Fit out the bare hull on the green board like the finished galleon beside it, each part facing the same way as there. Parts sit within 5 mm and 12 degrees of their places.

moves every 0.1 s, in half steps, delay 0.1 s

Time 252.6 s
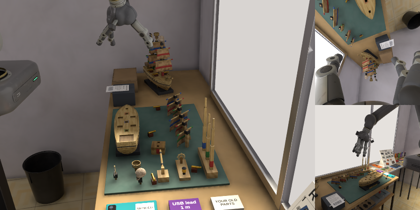C525 R467576557514592537408499539140t500417677i530625657m500580679r470625657e403457470

R528570448489530510500t500508499m500489499
R532576446487532511500t500507500m500489500
R532578446488532513500t500507500m500488500
R529580445489532512500t500507500m500488500
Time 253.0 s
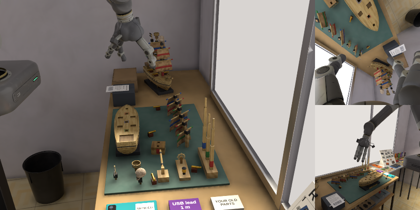C525 R474592545514596525419496559119t500425676i530625657m500568678r470625657e411461474

R528582446489532512500t500507500m500488500
R528582448489532512500t500508499m500488500
R528584452492530513500t500508499m500488500
R528588454494530513500t500509500m500488500
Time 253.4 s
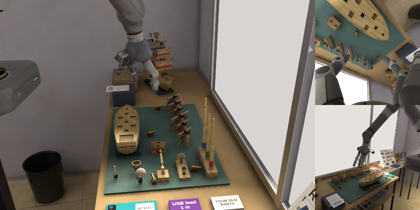C525 R480610533509599515437494577096t500434676i530625657m500553678r470625657e422468478

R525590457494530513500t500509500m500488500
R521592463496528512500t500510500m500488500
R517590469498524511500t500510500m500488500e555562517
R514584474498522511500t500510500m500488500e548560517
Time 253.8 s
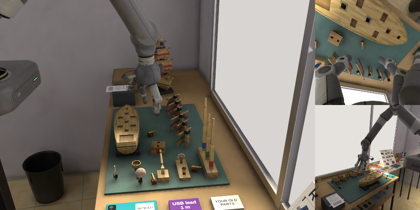C525 R486633524500600510458491590069t500445676i530625657m500537678r470625657e439484483

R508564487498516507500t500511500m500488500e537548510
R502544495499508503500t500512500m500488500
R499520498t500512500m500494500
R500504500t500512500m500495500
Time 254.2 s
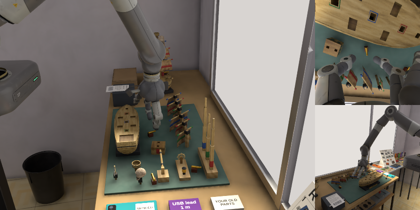C525 R487644522497600509466490593043t500457676i530625657m500524678r470625657e445492484

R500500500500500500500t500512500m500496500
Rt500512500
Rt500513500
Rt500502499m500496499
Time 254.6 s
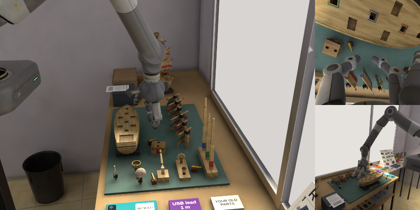C525 R487644522497600509466490593028t500469676i530625657m500521678r470625657e445492485

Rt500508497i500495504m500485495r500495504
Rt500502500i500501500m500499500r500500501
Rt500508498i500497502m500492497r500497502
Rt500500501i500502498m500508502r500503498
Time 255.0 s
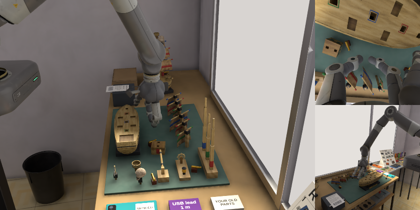C525 R487644522497600509466490593015t500475675i530623658m500513676r470622659e445492485

R499498498500502500500t500502501
R502492493501506497500t500495502m500512503
R502488482501510496500t500488501m500517502
R505486460502516493500t500482500m500520500
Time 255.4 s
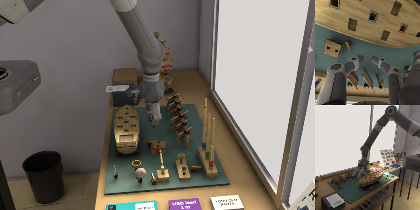C525 R487642520499600509470491595027t500474676i530624657m500524678r470625657e444490484

R510488439502522489500i500501500m500516500
R515494423502524487500
R516500414502526487500
R514508419502526487500t500498500
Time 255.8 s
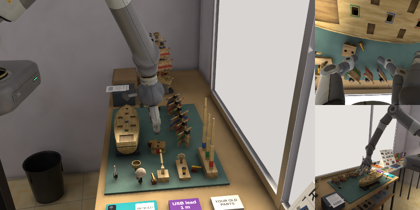C525 R490641507508599510484491598056t500460676i530625656m500539678r470624657e442486479

R512512432500524487500
R507514455499518490500
R503514480500512494500
R501510491
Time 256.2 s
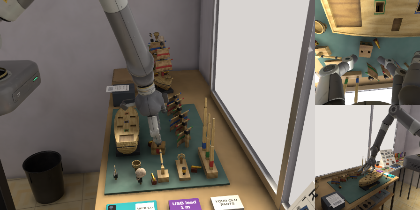C525 R493644494518598509500491600057t500459676i530625657m500540678r470624657e443486474

hold
hold
hold
hold
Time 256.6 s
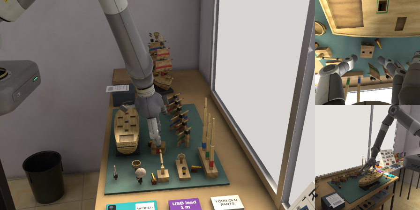C525 R493644493518598509501491600057t500459676i530625657m500540678r470624657e443486474

hold
hold
R498512501
R498528501498502501500
R500538500
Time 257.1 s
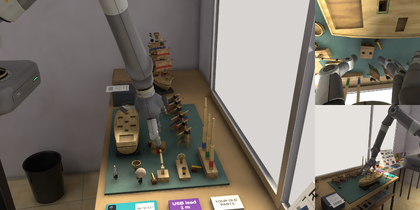C525 R493646493518598508501491600057t500459676i530625657m500540678r470624657e444487475

R500540500
R499534498
R500522500
R498510501
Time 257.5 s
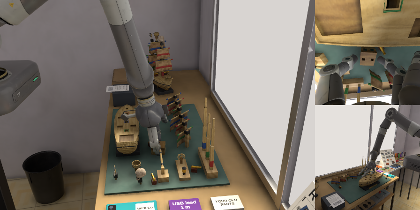C525 R493655493518598508501492600057t500459676i530625657m500540678r470624657e448494477

hold
R500500500
Rt500504500m500496500
R500500500t500505500m500495500
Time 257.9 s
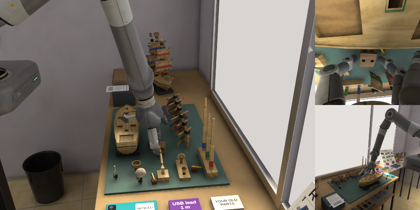C525 R493655494518598508501492600057t500459676i530625657m500539678r470624657e448494477

Rm500495500
Rt500505500m500495500
Rt500505500m500495500
Rt500505500m500495500
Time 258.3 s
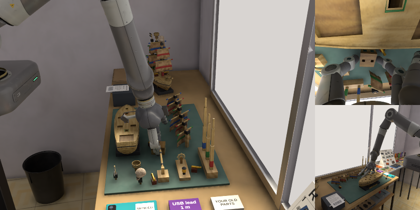C525 R493655493518598508501492600045t500465676i530625657m500533678r470624657e448494477

Rt500505500m500495500
Rt500501500m500498500
Rt500507498i500498502m500488496r500498501
Rt500514496i500494505m500477492r500495504
Rt500519494i500492507m500470489r500492507
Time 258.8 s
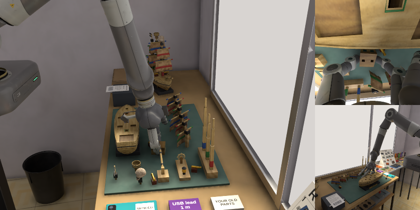C525 R493655493518598508501492600040t500467676i530624658m500530678r470622660e448494477

Rt500519494i500492507m500472490r500493506
Rt500520494i500492506m500472490r500494504
Ri500492506r500494504
Ri500493505
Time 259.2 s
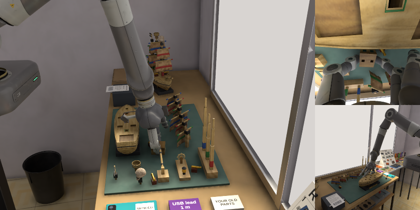C525 R493655493518598508501492600038t500468676i530613667m500529677r470608671e448494477

R500498500i500493505
R500484500
R500466500500502500500i500498501r500503498
R497442499500518500500
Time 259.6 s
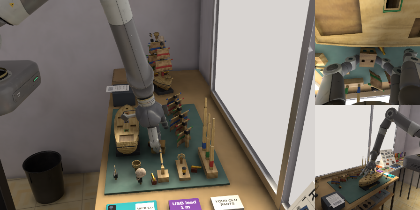C525 R493653493518598508502492600038t500468676i530607671m500529677r470604673e448493477

R493424498500536500500
R487420500498552501500i500498501
R482430498499564503500i500496502
R480446497499572503500
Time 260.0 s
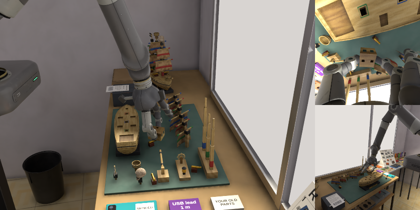C525 R491637493519598502532492595038t500468676i530606671m500529677r470604673e437481483

R478458493499572503500i500496502e441482578
R476468493499572503500i500496502e448492575
R475474494499572503500
R476482492499572504500i500496502
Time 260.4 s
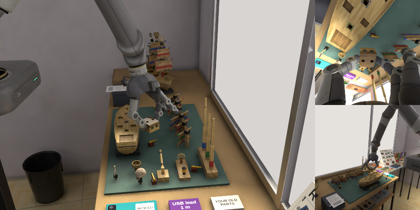C525 R486628491516598492577493564038t500468676i530601674m500529677r470604673e424476497

R476488492499570504500
R476492492499570503500
R474494492499570503500
R473498490501570502500
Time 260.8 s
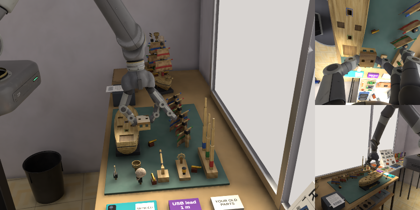C525 R479625489506599485600495507038t500468676i530598675m500529677r470604673e416478510

R473500490501570502500
R473504490503572501500
R473506490503570501500e499520526
R475508490503570501500
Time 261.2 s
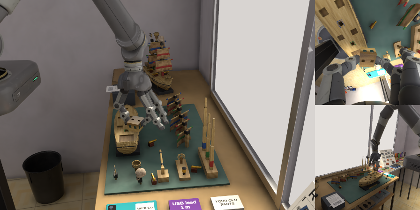C525 R474626487498599486592496460038t500468676i530598675m500529677r470604673e415480514

R476510492503570501500
R478510491503570501500
R477512489503570501500
R480516492502566499500
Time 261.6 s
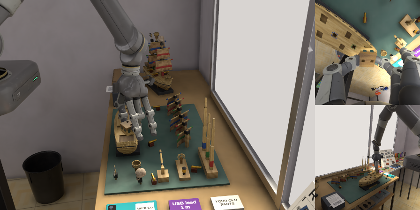C525 R468628485491599491558498418038t500468676i530598675m500529677r470604673e415484519

R485516493502560499500
R490512495502546499500
R495510498502530499500
R497506499500516500500e501510508
